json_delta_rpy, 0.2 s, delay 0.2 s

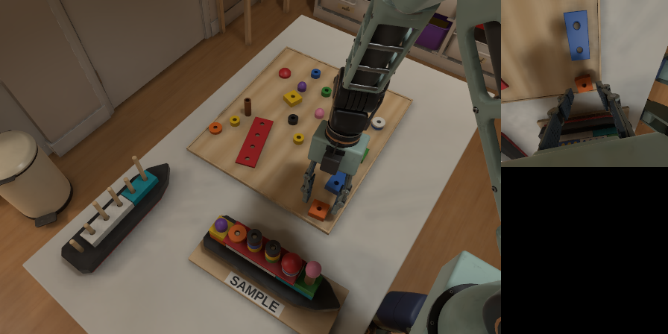R 340 -156 66, -5 19 -98, -98 -18 1, 54. Base. Camera 218 230 767, 35 -42 -83, -79 -61 -2

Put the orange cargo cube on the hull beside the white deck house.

{"arm": {"position": {"x": 0.1, "y": -0.2, "z": -8.8}}}
